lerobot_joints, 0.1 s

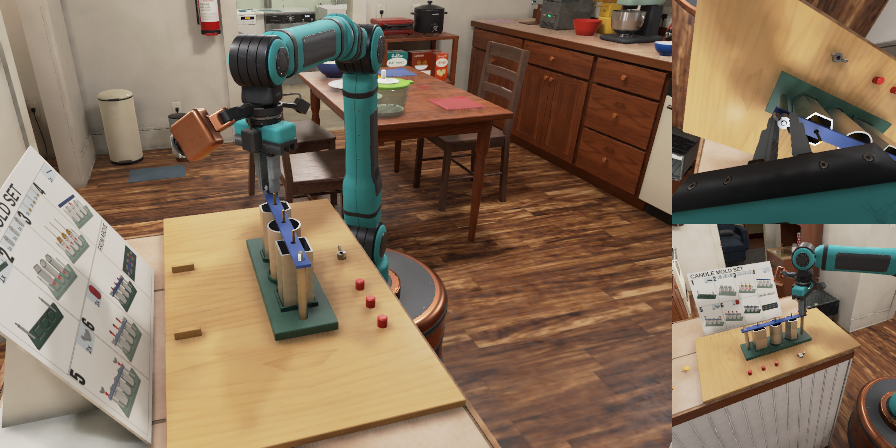R joints 21 0 88 1 92 16, 620 -215 153, 0 1 -100, 60 80 1, 16. Base. Camera 1549 -106 537, -89 1 -45, 2 100 -1
{"j1.pos": 21.3, "j2.pos": 0.5, "j3.pos": 88.1, "j4.pos": 0.8, "j5.pos": 91.6, "j6.pos": 15.7, "grip.pos": 15, "forward.pos": 0.0, "left.pos": 0.0, "turn_left.pos": 0.0}

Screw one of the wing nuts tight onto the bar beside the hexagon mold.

{"j1.pos": 21.2, "j2.pos": 0.6, "j3.pos": 88.0, "j4.pos": 0.3, "j5.pos": 92.1, "j6.pos": 51.8, "grip.pos": 0, "forward.pos": 0.1, "left.pos": 0.0, "turn_left.pos": 0.0}
